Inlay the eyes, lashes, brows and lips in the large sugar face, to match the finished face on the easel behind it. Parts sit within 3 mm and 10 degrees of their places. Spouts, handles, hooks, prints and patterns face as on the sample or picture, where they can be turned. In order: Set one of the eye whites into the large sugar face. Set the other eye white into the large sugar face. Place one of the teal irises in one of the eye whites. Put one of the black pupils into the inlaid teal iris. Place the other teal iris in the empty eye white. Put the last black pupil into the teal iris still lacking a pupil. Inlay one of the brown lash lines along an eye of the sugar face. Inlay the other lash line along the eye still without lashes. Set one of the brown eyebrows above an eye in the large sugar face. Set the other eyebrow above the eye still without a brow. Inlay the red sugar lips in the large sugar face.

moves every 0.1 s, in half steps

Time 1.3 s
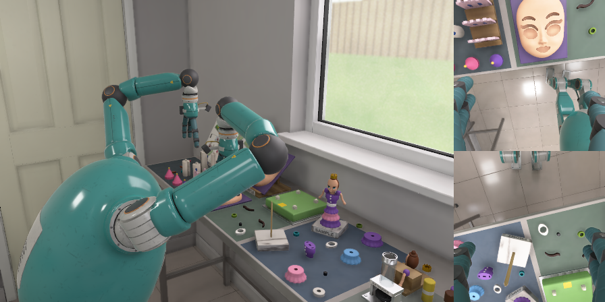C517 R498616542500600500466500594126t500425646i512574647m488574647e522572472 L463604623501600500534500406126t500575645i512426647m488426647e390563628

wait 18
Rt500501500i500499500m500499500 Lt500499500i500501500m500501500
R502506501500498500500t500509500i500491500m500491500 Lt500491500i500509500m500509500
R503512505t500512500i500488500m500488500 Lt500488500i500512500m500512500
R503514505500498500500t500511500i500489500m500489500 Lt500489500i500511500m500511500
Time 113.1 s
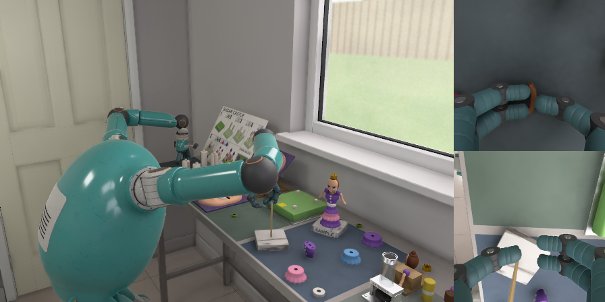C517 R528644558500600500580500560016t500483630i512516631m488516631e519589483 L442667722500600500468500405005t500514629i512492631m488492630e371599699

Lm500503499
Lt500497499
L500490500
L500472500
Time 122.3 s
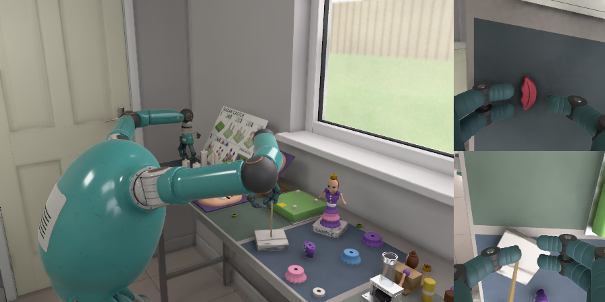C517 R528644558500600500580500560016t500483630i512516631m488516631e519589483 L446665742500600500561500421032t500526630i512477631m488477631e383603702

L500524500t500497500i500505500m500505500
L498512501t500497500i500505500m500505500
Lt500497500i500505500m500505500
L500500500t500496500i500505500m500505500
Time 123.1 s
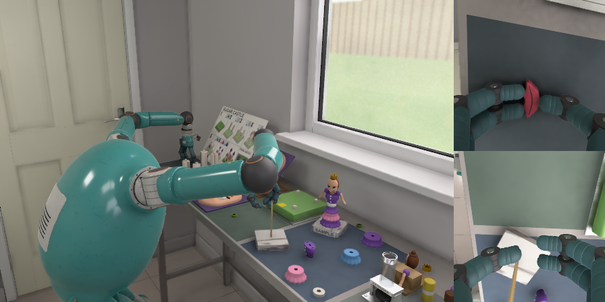C517 R528644558500600500580500560016t500483630i512516631m488516631e519589483 L446667742500600500561500421014t500518630i512488631m488488631e383604702

Lt500500499i500506500m500505500
Lt500499498i500502499m500501499
Lt500497497i500502497m500501498
Li500500498
Lt500495499i500503499m500503499
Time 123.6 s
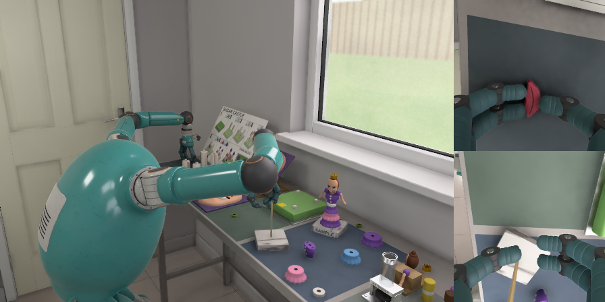C517 R528644558500600500580500560016t500483630i512516631m488516631e519589483 L446667742500600500561500421013t500518629i512488631m488488630e383604702

Li500503499
hold
hold
L500498500500502500500
L500482497
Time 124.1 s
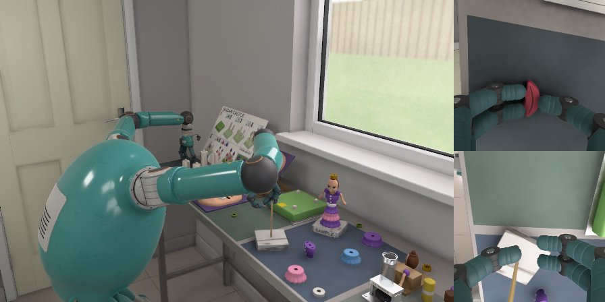C517 R528645558500600500580500560016t500483630i512516631m488516631e519589483 L446667742500600500560500420012t500518630i512488631m488488631e383604702

L502460487500506500500
L509438461500516500500
L517424433500526500500
L519416418498532501500
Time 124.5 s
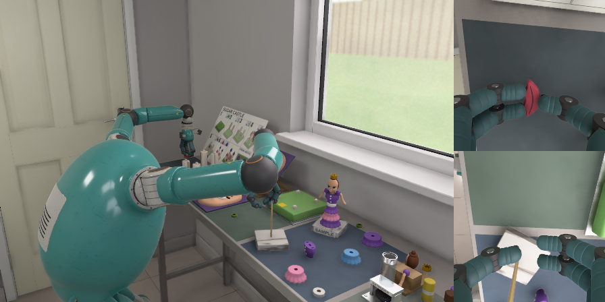C517 R528644558500600500580500560016t500483630i512516631m488516631e519589483 L447655735500600501551500414012t500518630i512488631m488488631e380600701

L523412412497536500500
L521414411497538500500
L523418407500538500500
L524430398500540500500
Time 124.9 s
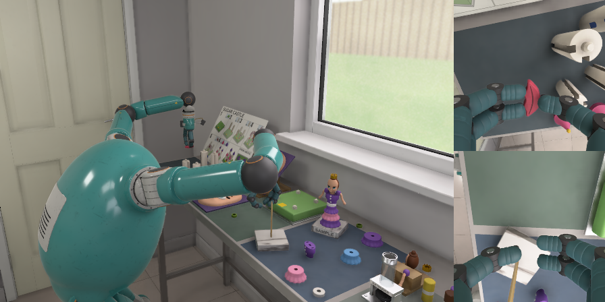C517 R528644558500600500580500560016t500483630i512516631m488516631e519589483 L452637715500600501526501403012t500518630i512488631m488488631e380595700

L526442391497544500500e523484499
L526462386497548500500
L528478379498550501500
L529492376498550501500
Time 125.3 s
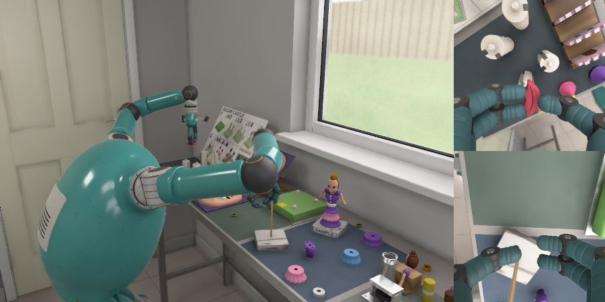C517 R528644558500600500580500560016t500483630i512516631m488516631e519589483 L457628691500600501491501400012t500518630i512488631m488488631e386593700

L530498378497550500500
L529506376497550500500e568500497
L529514376497550500500
L528526379497548500500
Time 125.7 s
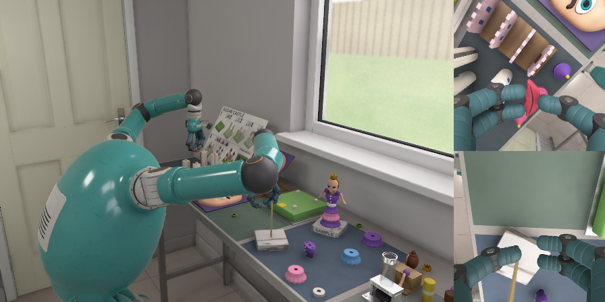C517 R528645558500600500580500560016t500483630i512516631m488516631e519589483 L463629664500600501456501410012t500518630i512488631m488488631e401594700

L527538383497546500500
L526552389498546501500
L524560393498544501500
L524562396499542498500e591532468
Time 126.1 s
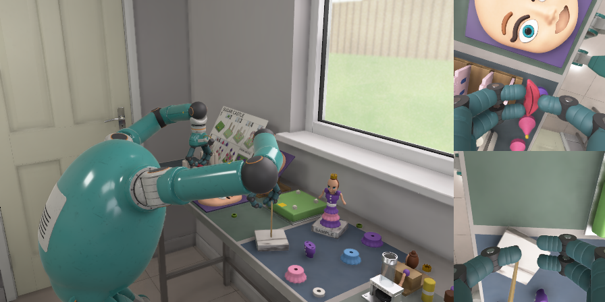C517 R528644558500600500580500560016t500483630i512516631m488516631e519589483 L468639640499600501428500431012t500518630i512488631m488488631e422600695

L522562402499540498500e584530463
L516552426499530498500
L508542454497518500500
L503524479497508500500
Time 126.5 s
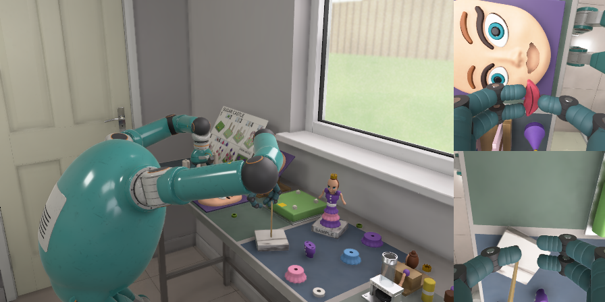C517 R528645558500600500580500560016t500483630i512516631m488516631e519589483 L472650624500600500414500448012t500518630i512488631m488488631e436606688

hold
hold
hold
L508510491
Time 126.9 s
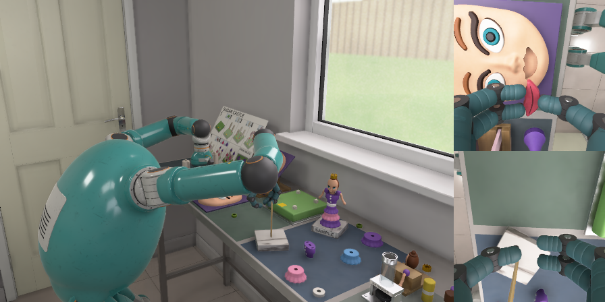C517 R528644558500600500580500560016t500483630i512516631m488516631e519589483 L472651623500600499414500449012t500518630i512488631m488488631e436606688

L516520479500502500500
L521524469
L521522469502502499500
L513520481
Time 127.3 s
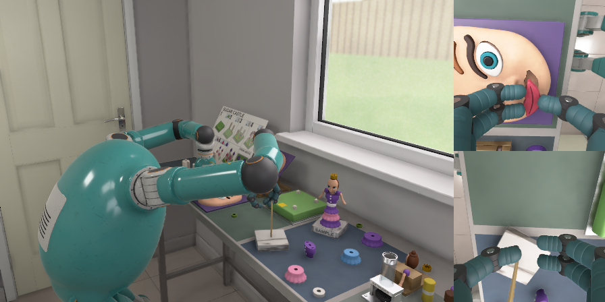C517 R528645558500600500580500560016t500483630i512516631m488516631e519589483 L476656617500600500413500451012t500518630i512488631m488488631e442609684

L505518493
L500516500i500504498m500504497
L498514501
L500512500
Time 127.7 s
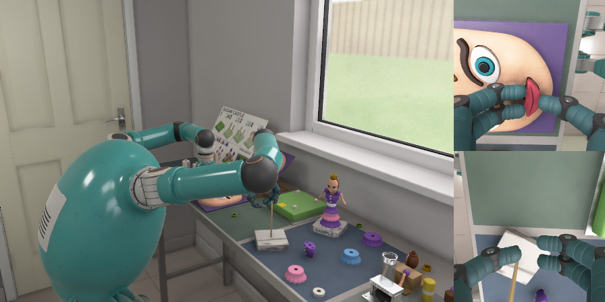C517 R528644558500600500580500560016t500483630i512516631m488516631e519589483 L476660617500600500413500451012t500518630i512489631m488489631e443611683

L500508500
hold
hold
Lt500497499i500502499m500503499
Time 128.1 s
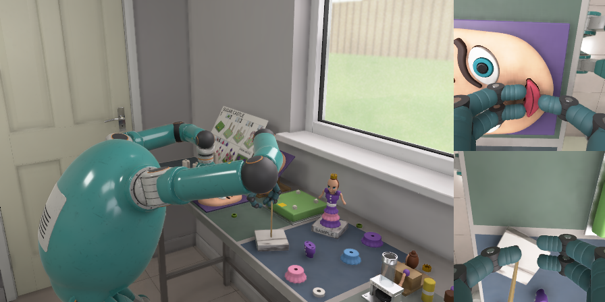C517 R528644558500600500580500560016t500483630i512516631m488516631e519589483 L476660617500600500413500451012t500518631i512489631m488489630e443612683

L500498500t500499500i500501500m500501500
Lt500501500i500499500m500499500
L500496500t500502500i500497500m500497500
L500492500t500504500i500496500m500496500
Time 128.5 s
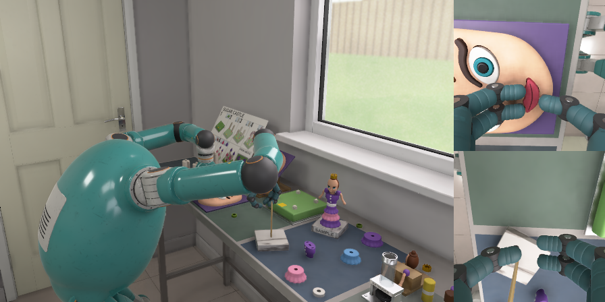C517 R528644558500600500580500560016t500483630i512516631m488516631e519589483 L476660616500600500413500451015t500519631i512487631m488487630e443612683

L503484500t500509500i500488500m500489500
L507468502t500513499i500483500m500483500
L514452504t500510499
L533436508t500505499
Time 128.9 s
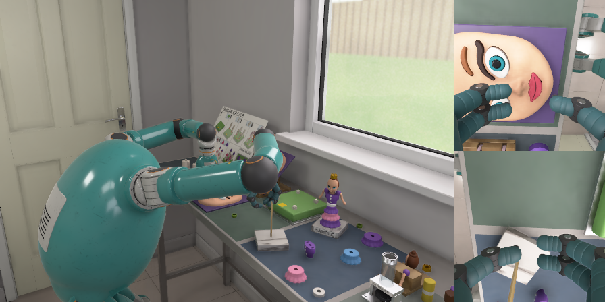C517 R528644558500600500580500560016t500483630i512516631m488516631e519589483 L478652617501600500413501451042t500531630i512472631m488472631e443608683

L550424513e510440484
L559418513i500499499e507424481
L556420513e506428479
L543438511e504442480
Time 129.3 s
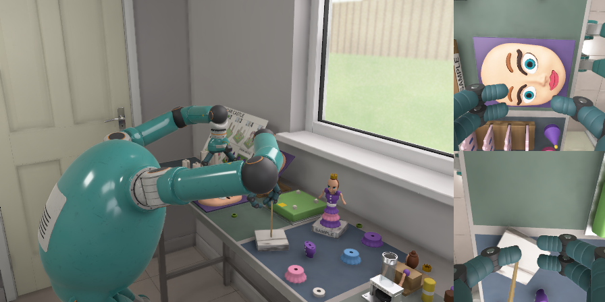C517 R528645558500600500580500560016t500483630i512516631m488516631e519589483 L490635620500600500413500451044t500531630i512470630m488470631e445594679

L531458508500500500500e501464486
L518474506e499478493
hold
hold
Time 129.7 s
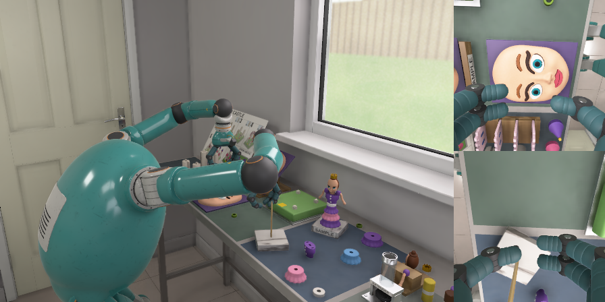C517 R528645558500600500580500560016t500483630i512516631m488516631e519589483 L493631621500600500413500451044t500531630i512470630m488470631e446589677

hold
hold
hold
hold
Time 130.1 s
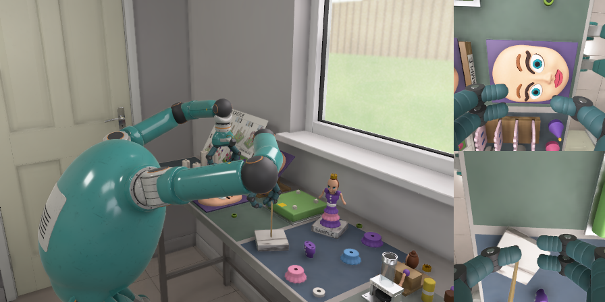C517 R528644558500600500580500560016t500483630i512516631m488516631e519589483 L493631621500600500413500451044t500531630i512470630m488470631e445589677

hold
hold
hold
hold
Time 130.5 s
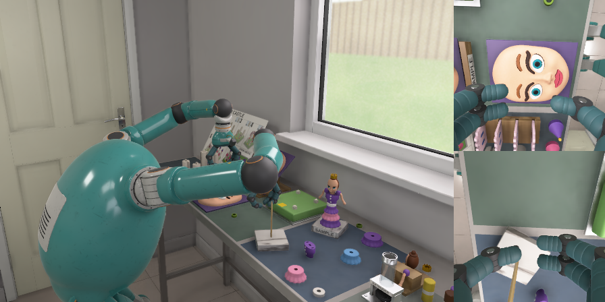C517 R528644558500600500580500560016t500483630i512516631m488516631e519589483 L493631621500600500413500451044t500531630i512470630m488470631e445589677

done
